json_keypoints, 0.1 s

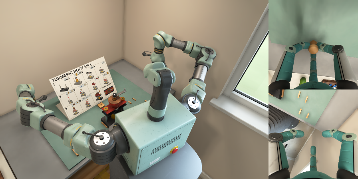R 448 -344 282, 0 0 -100, 23 -97 0, 55, tips 0 -36 136, 30 18 137, -31 18 137. L 625 428 47, 0 0 -100, -55 -83 0, 19, tips 0 19 146, 16 -9 145, -14 -7 146. Base. Camera -292 333 986, 61 -43 -67, -52 -85 6
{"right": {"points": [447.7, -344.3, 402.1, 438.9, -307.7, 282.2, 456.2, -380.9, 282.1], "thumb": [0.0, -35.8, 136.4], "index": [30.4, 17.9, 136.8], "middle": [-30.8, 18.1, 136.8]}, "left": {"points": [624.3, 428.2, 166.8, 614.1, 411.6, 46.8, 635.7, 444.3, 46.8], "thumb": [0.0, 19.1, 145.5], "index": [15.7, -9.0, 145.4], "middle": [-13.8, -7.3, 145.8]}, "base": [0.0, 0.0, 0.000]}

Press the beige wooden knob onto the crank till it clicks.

{"right": {"points": [447.7, -344.3, 402.2, 438.8, -307.6, 282.2, 456.2, -380.9, 282.2], "thumb": [0.0, -35.5, 137.0], "index": [30.8, 17.9, 137.0], "middle": [-31.0, 18.3, 136.9]}, "left": {"points": [624.4, 427.9, 209.2, 618.2, 417.6, 89.2, 631.6, 437.8, 89.2], "thumb": [0.0, 5.2, 138.4], "index": [-2.2, 1.0, 135.5], "middle": [5.4, 3.1, 134.4]}, "base": [0.0, 0.1, 0.000]}
